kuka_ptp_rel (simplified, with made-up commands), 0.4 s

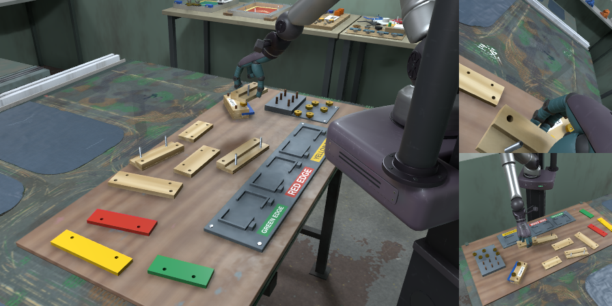R joints 20 55 32 89 -27 10 -11, 649 85 133, 0 0 -100, 87 49 0, 52, tips 15 12 125, 24 78 125, 6 79 125, -10 42 56, -22 42 51. Torso joints 778. Base. Camera -435 609 602, 80 -34 -50, -39 -92 1

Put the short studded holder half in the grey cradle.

PTP_REL {A1 -2.80, A2 -0.87, A3 -1.75, A4 1.84, A5 0.31, A6 -1.91, A7 1.43}
GRIP(36.6)
SET_thumb({thumb_x 1.5, thumb_y 0.4, thumb_z 0.0})
SET_ring({ring_x 0.4, ring_y 1.7, ring_z -0.8})
